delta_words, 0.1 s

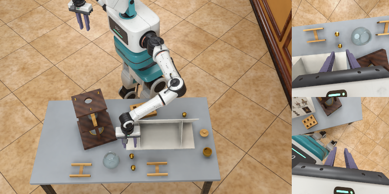R -388 1150 1434, 0 100 0, -94 0 35, 32. L -122 1506 836, 1 100 1, -100 1 -5, 48. Base. Camera 1655, -2 79 62, 100 2 0

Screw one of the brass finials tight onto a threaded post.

R right 0 L right 3 down 46 near 2 tipnear 1 cw 2 B500500500
